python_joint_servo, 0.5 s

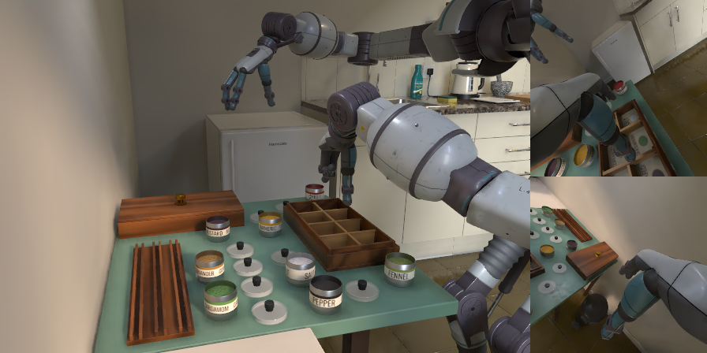R joints 83 81 -49 115 80 -62 14, 659 -417 1053, 1 0 -100, 94 34 1, 119, tips 21 -14 152, 30 130 154, 6 130 155. L joints 69 31 -53 119 73 -74 -22, 531 -72 882, -1 -9 -100, 1 100 -9, 83, tips 22 13 152, 22 -127 154, 8 -54 94. Torso joints 442. Base. Camera 940 857 1196, -23 -93 -28, -97 25 -1
right.servo_j([1.450, 1.414, -0.857, 2.011, 1.402, -1.088, 0.239])
right.gripper.move(0.119)
right.move_thumb(0.021, -0.014, 0.152)
right.move_index(0.030, 0.130, 0.154)
right.move_middle(0.006, 0.130, 0.155)
left.servo_j([1.197, 0.546, -0.932, 2.077, 1.269, -1.286, -0.386])
left.gripper.move(0.083)
left.move_thumb(0.022, 0.013, 0.152)
left.move_index(0.022, -0.127, 0.154)
left.move_middle(0.008, -0.054, 0.094)
torso.move(0.442)
base.move(0.000, 0.000, 0.000)

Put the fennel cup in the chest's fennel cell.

right.servo_j([1.450, 1.414, -0.856, 2.013, 1.401, -1.089, 0.240])
left.servo_j([1.188, 0.593, -0.906, 2.112, 1.278, -1.290, -0.367])
left.gripper.move(0.068)
left.move_thumb(0.021, 0.001, 0.153)
left.move_index(0.022, -0.117, 0.154)
left.move_middle(0.009, -0.055, 0.093)
